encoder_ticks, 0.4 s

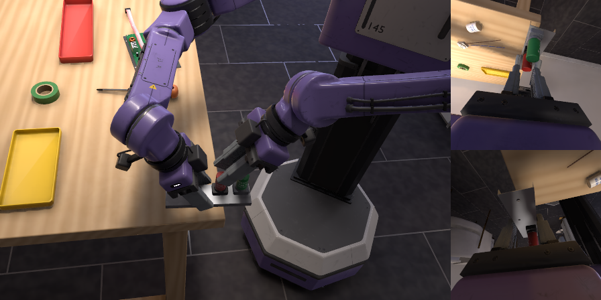R joints 65 42 119 69 56 120 43, 557 -241 87, -24 41 -88, -87 -50 0, 43. L joints 104 -6 68 75 81 45 -162, 531 -213 140, 33 -48 -81, 82 57 -1, 26. Torso joints 730. Camera 942 -84 711, -61 -20 -77, -41 91 9
2783,2530,3406,2838,2680,3419,2541,43,3229,1985,2823,2900,2971,2564,206,26,730

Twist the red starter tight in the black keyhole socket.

2880,2552,3253,2729,2666,3523,2170,33,3305,2074,2840,3040,2965,2586,248,26,730
